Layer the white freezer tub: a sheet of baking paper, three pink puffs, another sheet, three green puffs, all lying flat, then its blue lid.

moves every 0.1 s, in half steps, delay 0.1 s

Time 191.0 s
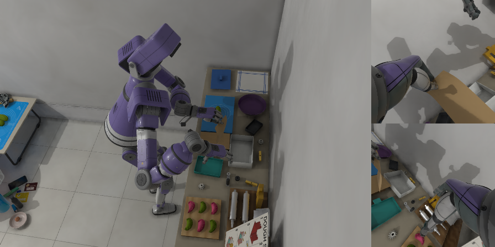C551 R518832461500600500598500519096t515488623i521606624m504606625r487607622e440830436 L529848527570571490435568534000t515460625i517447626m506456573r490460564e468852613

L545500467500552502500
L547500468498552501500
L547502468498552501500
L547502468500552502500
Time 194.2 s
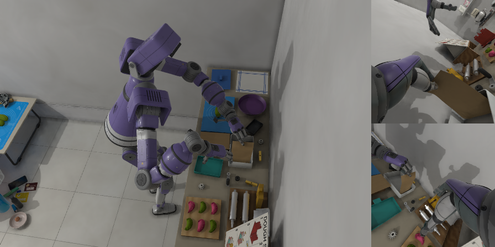C551 R518832461500600500598500519096t515488623i521606624m504606625r487607622e440830436 L555869510543566438493571570000t514460625i517447626m506456573r490460564e489830609

L506538543
L504538542
L504538542
L506538543
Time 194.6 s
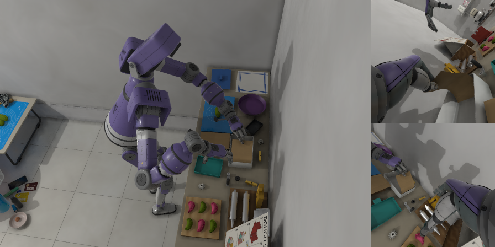C551 R518832461500600500598500519096t515488623i521606624m504606625r487607622e440830436 L556877519543566438493571570000t514460625i517447626m506456573r490460564e486833611

L507538541
L507538541
L506532536
L503526530
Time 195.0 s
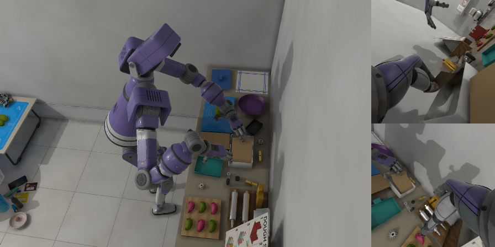C551 R518832461500600500598500519096t515488623i521606624m504606625r487607622e440830436 L558885528543566438493571570000t514460625i517447626m506456573r490460564e485835611

L502516517
hold
hold
hold
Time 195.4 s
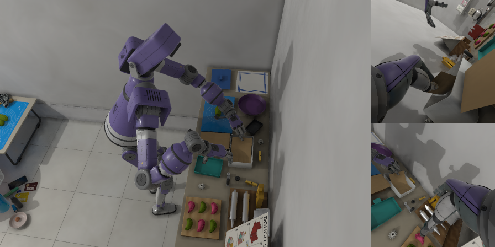C551 R518832461500600500598500519096t515488623i521606624m504606625r487607622e440830436 L558887530543566438493571570000t514460625i517447626m506456573r490460564e484836611

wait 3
Ri501500500r500492501
Ri502500500m501500500r500462496
Ri502500500m502500500r502438471
Rm502500500r502448450
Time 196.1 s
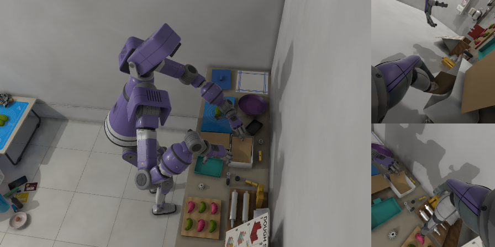C551 R518832461500600500598500519096t515488623i523605624m505606625r487564615e440830436 L558887530543566438493571570000t514460625i517447626m506456573r490460564e484836611

Rr503475455
Rr501496475
hold
Rr500501496
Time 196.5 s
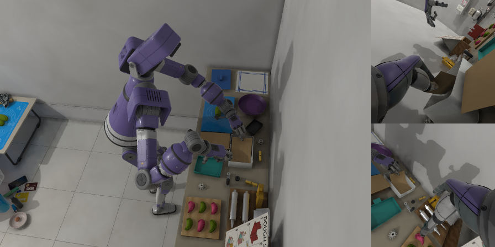C551 R518832461500600500598500519096t515488623i523606624m506606625r490540569e440830436 L558887530543566438493571570000t514460625i517447626m506456573r490460564e484836611

Rt500505501i500491501m500494500 Lt501496499i500503499
Rt500511501i500486501m500489500 Lt501500499i500499500r500500501
Rt500511501i501487500m500488500 Lt500505499i499494499m500500501
Rt500513500i501489500m500488500 Lt500507499i499493499m500500502r500500501
